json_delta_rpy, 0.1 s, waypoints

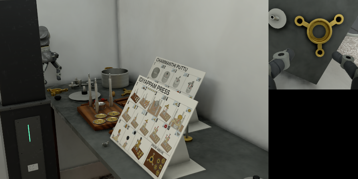R 460 -274 857, -17 -8 -98, -41 91 0, 82, tips 0 -53 176, 30 122 159, 0 52 178, -30 124 157. Base. Camera -1766 257 1437, 86 -43 -29, -45 -89 -3

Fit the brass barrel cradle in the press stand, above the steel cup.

{"arm": {"position": {"x": -35.8, "y": -4.3, "z": 0.0}, "rotation": {"roll": 0.5, "pitch": 0.2, "yaw": 0.0}, "thumb": {"thumb_x": 0.0, "thumb_y": -0.4, "thumb_z": 0.0}, "index": {"index_x": 0.0, "index_y": 3.3, "index_z": -3.2}, "middle": {"middle_x": 0.0, "middle_y": -0.1, "middle_z": 0.1}, "ring": {"ring_x": 0.0, "ring_y": 0.0, "ring_z": 0.1}}, "base": {"forward": -0.2, "left": 0.0, "turn_left": 0.0}}
